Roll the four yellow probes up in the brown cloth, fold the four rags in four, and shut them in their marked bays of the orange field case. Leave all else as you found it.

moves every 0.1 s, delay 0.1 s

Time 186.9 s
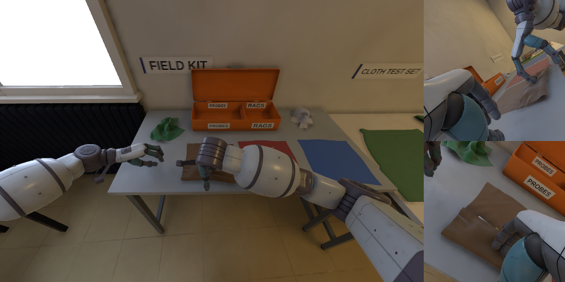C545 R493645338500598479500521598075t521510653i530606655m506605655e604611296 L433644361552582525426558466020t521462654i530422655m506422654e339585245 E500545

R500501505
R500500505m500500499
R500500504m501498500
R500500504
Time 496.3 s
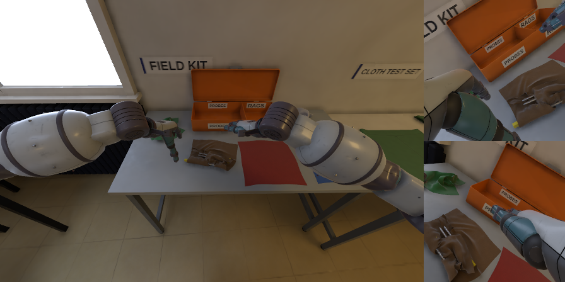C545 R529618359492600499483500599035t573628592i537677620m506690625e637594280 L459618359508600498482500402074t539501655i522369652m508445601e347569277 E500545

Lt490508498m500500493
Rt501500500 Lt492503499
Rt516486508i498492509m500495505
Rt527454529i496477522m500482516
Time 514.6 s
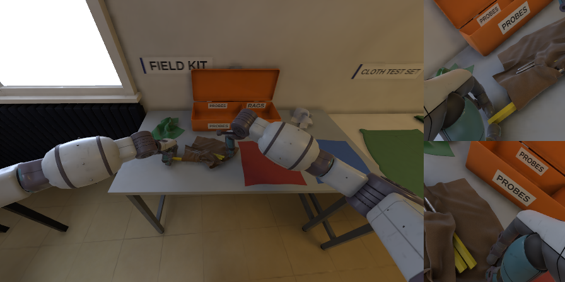C545 R523650379501597476492524597005t521545653i530571654m506571654e616603295 L447657374500600500479500402002t525459633i527428636m509444579e352581277 E500545

L497500501t499497499i501506497m500500499
hold
R500503500
hold
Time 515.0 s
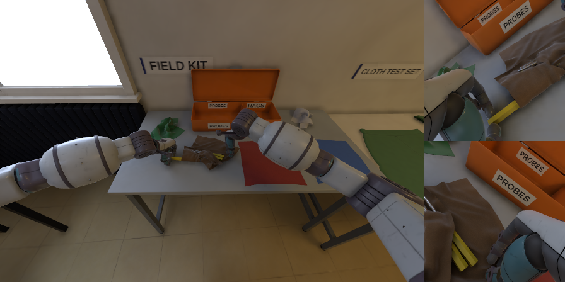C545 R523650378501597476492524597005t521545653i530571654m506571654e616603295 L446657374500600500479500402002t525459633i527428636m509444579e351580277 E500545

hold
hold
hold
hold
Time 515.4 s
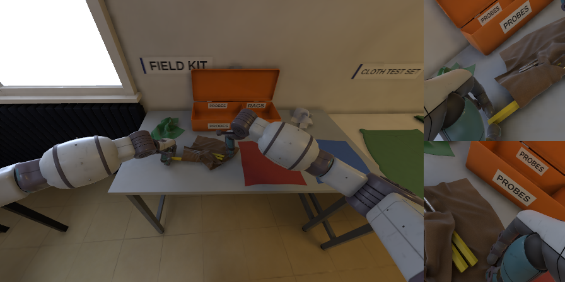C545 R523650379502597476492524597005t521545653i530571654m506571654e615603295 L446657374500600500479500402002t525459633i527428635m509444578e351580277 E500545

Ri501504502
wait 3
Ri500504501
hold
hold
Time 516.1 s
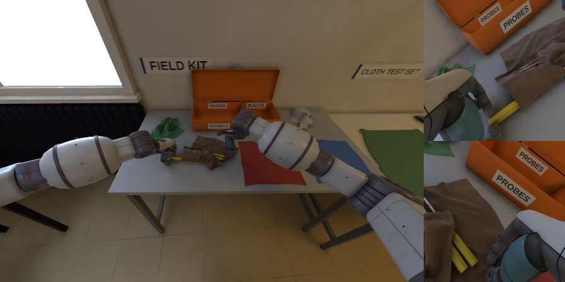C545 R523650379502597476492524597005t521545653i530570655m506571654e616603295 L446657374500600500479500402002t525459633i527428635m509444578e351580277 E500545

Ri500505501
L499501501
L497501501
L496500501
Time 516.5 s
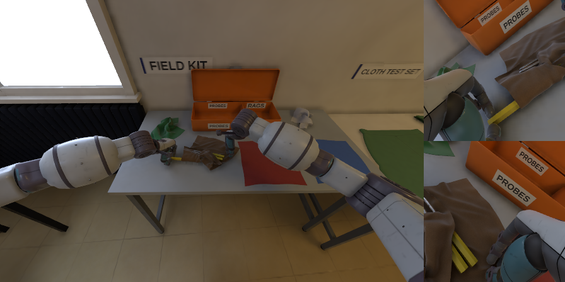C545 R523650379502597476492524597005t521545653i530571654m506571654e616603295 L446657374500600500479500402002t525459633i527428635m509444578e351580277 E500545

L494500501
L494500501
L493501500
L494501500
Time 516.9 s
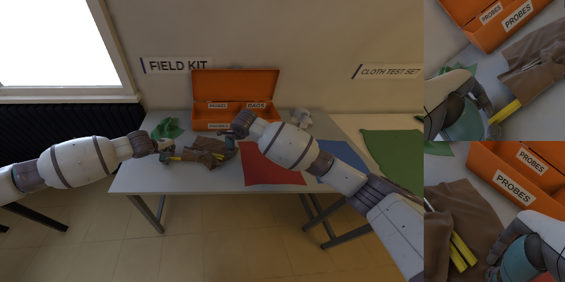C545 R523650379502597476492524597005t521545653i530571654m506571654e615603295 L444657374500600500479500402002t525459633i527428635m509444578e350580276 E500545

L494500501
L494500501
L493500501
L493501501
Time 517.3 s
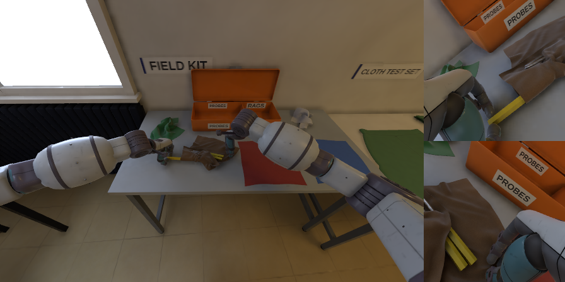C545 R523650379501597476492524597005t521545653i530571654m506571654e615603295 L441657374500600500479500402003t525459633i527428635m509444578e349579275 E500545

L494500501
L494500501
Ri500505502 L494500501
L493501501
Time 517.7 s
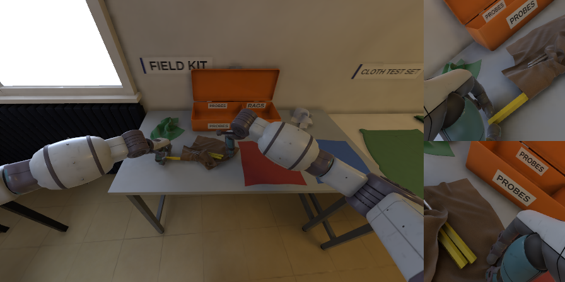C545 R523650379501597476492524597005t521545653i530571654m506571654e615603295 L439657375500600500479500402003t525459633i527428635m509444578e348578273 E500545

L493501501
R501503500 L493500501
L494500501
L494500501
